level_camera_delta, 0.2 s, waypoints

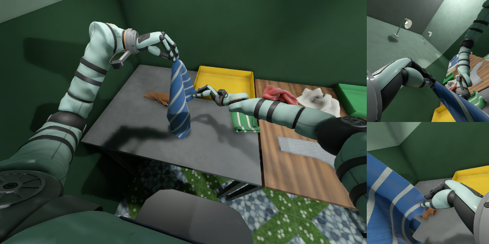R 40 435 467, -94 34 4, 4 0 100, 0, tips 14 36 105, 19 43 106, 3 36 105. L -35 226 411, 71 71 -1, -71 71 0, 0, tips 10 -38 105, 18 -36 103, 7 -44 108. Base. Head 14 49. Camera 1382, -2 81 58, 100 3 0

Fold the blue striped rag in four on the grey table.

R499501500t503537479i495475486m502490493 L500500500500500500500t504483493i497509496m497513493 B500500500 E499500
